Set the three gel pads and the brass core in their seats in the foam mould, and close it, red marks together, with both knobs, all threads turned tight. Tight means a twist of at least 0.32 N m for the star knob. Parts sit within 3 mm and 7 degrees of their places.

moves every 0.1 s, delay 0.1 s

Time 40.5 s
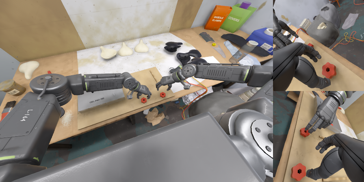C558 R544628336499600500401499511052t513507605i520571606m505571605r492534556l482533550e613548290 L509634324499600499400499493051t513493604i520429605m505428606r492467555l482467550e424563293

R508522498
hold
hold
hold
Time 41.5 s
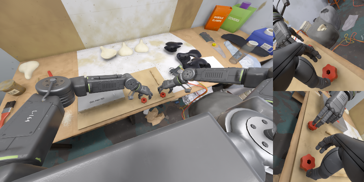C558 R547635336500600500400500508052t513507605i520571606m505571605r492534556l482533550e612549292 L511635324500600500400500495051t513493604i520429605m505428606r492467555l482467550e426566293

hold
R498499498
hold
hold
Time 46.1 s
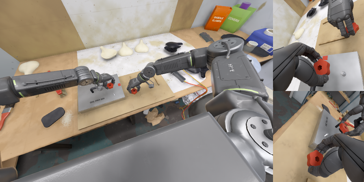C558 R489630335500600500401500483033t513515605i520560605m505561605r491536547l482535543e578550324 L450618339501600500448500414033t513484604i520438605m505439605r492465547l482465543e388548272

R421487496501490501500 L416500518500462501500
R425487496501491501500 L416500518500462501500e488503482
R436489497501492501500 L416500518500462501500e492501488
R452491498500494501500 L417500518500462501500e496502494
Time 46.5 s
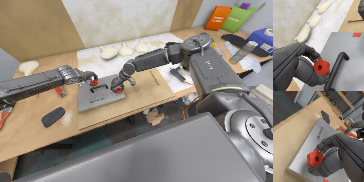C558 R464626334500600500404500472033t513515605i520560605m505561605r491536547l482535543e555551330 L423619345501600500489500401033t513484604i520438605m505439605r492465547l482465543e382549263

R470494498500496501500 L419503518500463501500e499504498
L423506518500464501500e503507503
Rt501516496i499492498m500491497 L436511515500470501500e506510508
Rt501514498i499493499m500493498 L455514510500479501500e507509509
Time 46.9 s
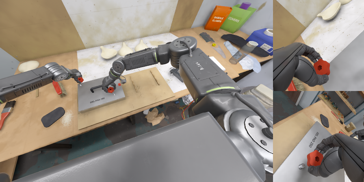C558 R454624333500600500405500468033t513515605i520560605m505561605r491536547l482535543e543553330 L396620351501600500530500405033t513484604i520438605m505439605r492465547l482465543e380550261

L475514505500488501500
L489508502
hold
hold
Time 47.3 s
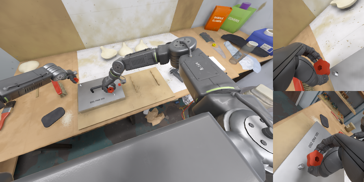C558 R454624333499600500405499468033t513515605i520560606m505561605r491536547l482535543e543553330 L387624353501600500543500410033t513484604i520438605m505439605r492465547l482465543e382552263

L501500499
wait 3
L502499499
R502499500
L502499500
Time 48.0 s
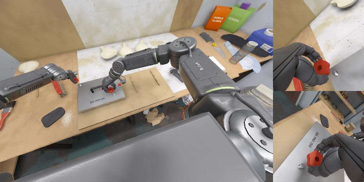C558 R454624333499600500405499468033t513515605i520560606m505561605r491536547l482535543e543553330 L387624353500600500544500410033t513484604i520438605m505439605r492465547l482465543e382552263

hold
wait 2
L502499499
L503501498
L505502497
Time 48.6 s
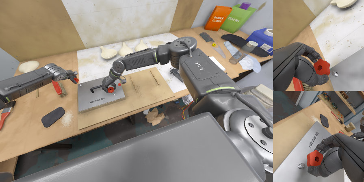C558 R454624333499600500405499468033t513515605i520560606m505561605r491536547l482535543e543553330 L387624354500600500544500410033t513484604i520438605m505439605r492465547l482465543e382552263

L505503497
L506504497
L505504497500500499500
L505505497
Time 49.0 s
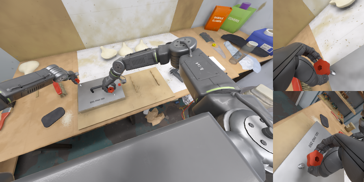C558 R454624333499600500405499468033t513515605i520560606m505561605r491536547l482535543e543553330 L388626353500600500544500410033t513484604i520438605m505439605r492465547l482465543e382553263

L504505498m500508498r500499500
L504506498
L504506498
L504506498
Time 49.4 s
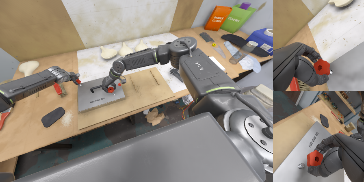C558 R454624333499600500405499468033t513515605i520560606m505561605r491536547l482535543e543553330 L390628353501600500543499410033t513484604i520438605m505439605r492464547l482465543e382554263

L503506498
L502506499
L501506499
L501507499
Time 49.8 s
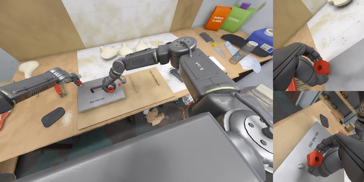C558 R454624333499600500405499468033t513515605i520560606m505561605r491536547l482535543e543553330 L390630352501600500543499410033t513484604i520438605m505439605r492464547l482465543e383555263

L501507499
L501506499
L501505499
L501503499
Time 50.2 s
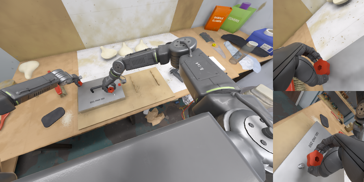C558 R454624333499600500405499468033t513515605i520560606m505561605r491536547l482535543e543553330 L390633352501600500544499410033t513483604i520438605m505438605r492464547l482465543e383557264

hold
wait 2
R502501499
R504502498
R505504498
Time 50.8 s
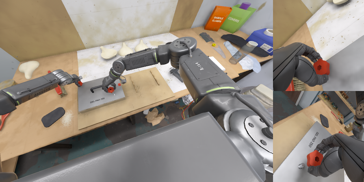C558 R454624334499600500405499468033t513515605i520560606m505561605r491536547l482535543e543553330 L390633353501600500544500410033t513483604i520438605m505438605r492464547l482465543e383557264

R506504497500500499500
R506505497
R505505497
R504505498
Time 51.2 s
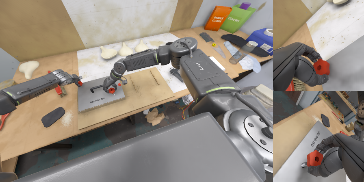C558 R455626333500600500405500468033t513515605i520560606m505561605r491536547l482535543e544553330 L390633353501600500544500410033t513483604i520438605m505438605r492464547l482465543e383557264

R504506498
R504506498
R504506498
R502506499
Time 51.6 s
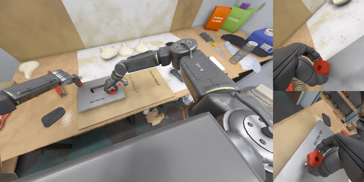C558 R457628332500600500405500468033t513515605i520560606m505561605r491536547l482535543e545554330 L390633353501600500544500410033t513483604i520438605m505438605r492464547l482465543e383557264

R501507499
R501507499
R501507499
R501507499
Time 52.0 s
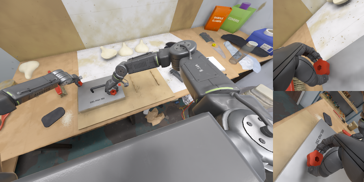C558 R457630332500600500405500468033t513515605i520560606m505561605r491536547l482535543e545556330 L390633353501600500544500410033t513483604i520438605m505438605r492464547l482465543e383557264

R501507499
R501506499
R501506500
hold
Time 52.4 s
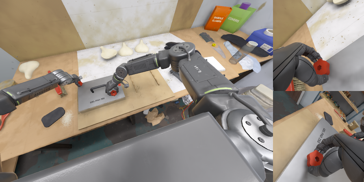C558 R457633332500600500405500468033t513515605i520560606m505561606r491536547l482535543e545558330 L390633353501600500544500410033t513483604i520438605m505438605r492464547l482465543e383557264

Rt501516497i499492498m500492498
R501499499t501519496i499491498m500491498 L501499500
hold
hold
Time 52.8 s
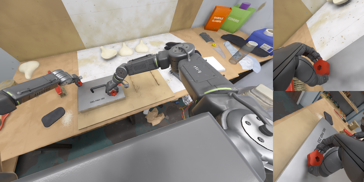C558 R457633332500600500405500468033t513515605i520560605m505561606r491536547l482535543e544558330 L390633353501600500544500410033t513483604i520438605m505438605r492464547l482465543e383557264

Rm500491497
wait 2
R500500500t500511498i499495499m500494499 L500497500501500501500t501489498i500505499m500505499
R499499499t500502500i500499500m500499500 L500495502t500498500i500501500m500501500
R498499499t500499500i500501500m500501500 L499495504t500501500i500499500m500499500
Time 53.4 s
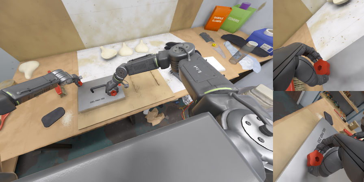C558 R457633332500600500405500468034t513514605i520560605m505560606r491536547l482535543e545558330 L390633353501600500544500410033t513484604i520438605m505438605r492464547l482465543e383557264

R496499496t500499500i500502500m500502500 L497496505t500501500i500498500m500498500
R494499487500498500500t500499500i500503500m500503500 L485497504500497501500t500500499i500497500m500497500
R491499477500496500500t500499500i500503500m500503500 L473498505500495501500t500499500i500497500m500497500
R483500474500495500500t501498500i500508500m500508500r500499502l500500501 L469498512500493501500t499499500i500494500m500494500r500500501l500501502
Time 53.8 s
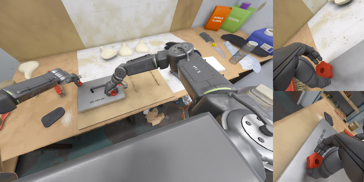C558 R455633330500600500406500467043t512508605i520562606m505563606r491536547l482535543e543558329 L387632354500600500545500411045t514494604i520436605m505436605r492464547l482465543e383557264

R474500478500494500500r500499503l500499503 L474498522500492500500t498495500r500501503l500501503
R468500491500494500500t501504500r500497504l501498504 L490499529500492500500t500492500m500496500l501502505
R469500506500494500500t497508500r500499505l501499504 L506500530500491500500t502491500r500501505l500501503
R480500520500494501500t493509500l500500503 L521500520501491500500t504492500l500500502
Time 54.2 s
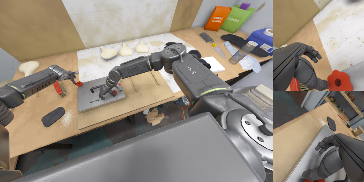C558 R448633325501600500408501461055t521502604i520569606m505570606r491534551l482533546e537559329 L380632361500600500552500415051t509494604i520430605m505431605r492465550l482467547e388559270

R494500529500494501500t491507500r500501503l500500502e486512495 L530500506501491500500t505495500r500500503l500500501e511498512
R511500527500494501500t489502499r500500502 L530500488500492501500t504499500l500500501
R525500521500494501500t491498499l500500501 L523499474500492501500t503502501r500500502l500500501
R533499506500494501500t494495499r500500501 L507500465500492501500t502507501l500500501
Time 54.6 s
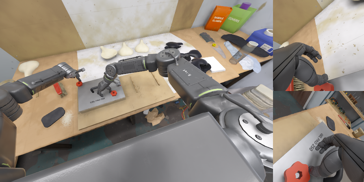C558 R446633332501600500411500455044t512514604i520570606m505570606r491534554l482533549e532562327 L388632362500600501560501420038t514481603i520430605m505430605r492465554l482467548e392559274

R533499491500494500500t501497501r500500501 L491500465500491500500t498511501
R524499477500494500500t504497501l501500501 L475500475500491500500t494512501r500501501
R511500469500494499500t506498501 L465500489499492500500t491509500l501500501
R494500467500494499500t508500501e494497500 L465501507499492500500t490501500l501501501
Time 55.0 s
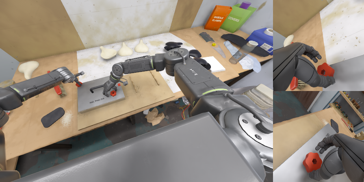C558 R455633330500600500414500449051t507507604i520570606m505570606r491534555l482533550e540562328 L385632353499600501568501426055t521498604i520430605m505430605r492466555l482467549e386557268

R480501472500494500500t508504501e479499498 L473501521500492500500t489492500
R470501486500494500500t505508501 L490501529500492500500t495488500
R469500501500494500500t501509500 L508501528500492500500t500488500
R476500515500494500500t497509500 L523500517500491501500t504490500
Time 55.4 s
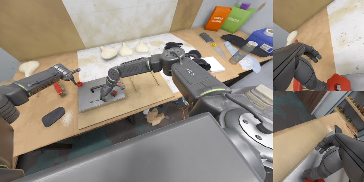C558 R450633323501600500418501443052t520506605i520570606m505570606r492534555l482533550e537562329 L378633360500600500574500433053t505496603i520430605m505430605r492467556l482467550e390559272

R488499525500494501500 L532499503501491501500t507494501e513499513
R505500528500494501500t492501500 L531499486501491501500t508500501
R520499525500494501500t492497500 L523500472500492500500t508507502
R530499512500495500500t494495499 L506501465500492500500t504514502
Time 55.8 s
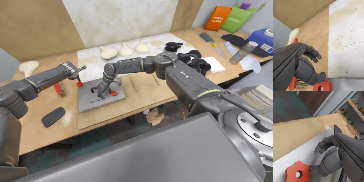C558 R446633330500600500422500438042t514516605i520570606m505570606r492534555l482533550e530565326 L387632360499600501580501440033t514476603i520430605m505430605r492467556l482467550e395559276

R534499498500495500500t498493500 L489501465499492500500t497518502
R528499482500494500500t501492500e525497505 L473500475499491500500t492517501
R517499471500494500500t505494500e516495504 L464501490499491500500t489509500
R501500467500494499500t507498500 L467501508499492500500t490499500
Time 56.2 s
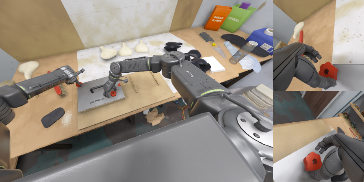C558 R455633330500600500426500433051t505506604i520570606m505570606r492534555l482533550e536565327 L383632352499600501585501448059t521502604i520430605m505430605r492467556l482467550e388558270

R486500469500494499500t508503501 L476501522500492500500t490491500
R474501480499494500500t504506500 L495501529500492500500t498488500
R469500494500494500500t500508500 L512501527500491500500t503488500
R473500510500494501500t496509500 L526500514500491501500t509491501e526503522
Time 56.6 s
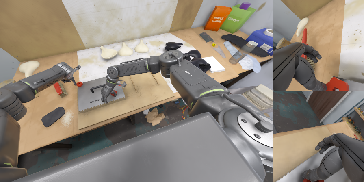C558 R452634322501600500431501428054t520504604i520570606m505570606r492534555l482533550e535564328 L377633358500600500590500456051t501494603i520430605m505430605r492467556l482467550e393560276

R482500523500494501500t493505500 L534501500500491501500t512498501e514498511
R498500528500494501500t491501500 L531500483500492500500t511504502
R514500528500494500500t492497500 L523500472500492500500t507513502
R527499517500494500500t494494501 L514500473500494500500t500518502
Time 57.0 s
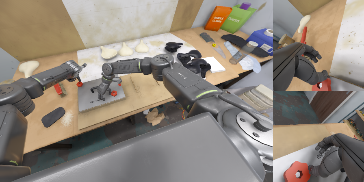C558 R447634328500600500436500424042t513516604i520570606m505570606r492534555l482533550e526566324 L386633358499600500594501465034t520477603i520430605m505430605r492467556l482467550e399560279

R533499506500495500500t498492501 Lt494518501
R526499499t501492501 Lt493513500
R516499498500498500500t505494500 Lt492507500
Rt506497500 Lt495498500
